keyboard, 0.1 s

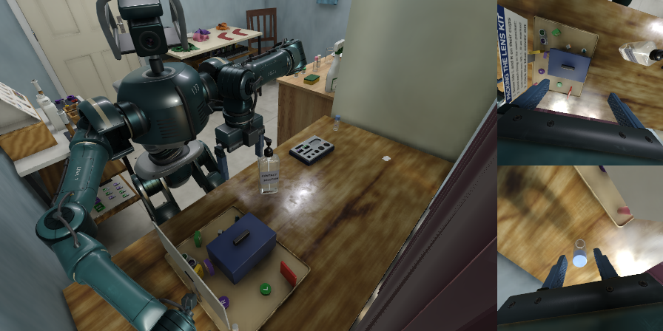R -146 669 129, -1 100 0, 97 1 25, 50. L -34 409 495, 0 100 0, 71 0 71, 110. Base. Camera 744, -3 65 76, 100 5 0

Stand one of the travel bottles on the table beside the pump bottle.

R> r1
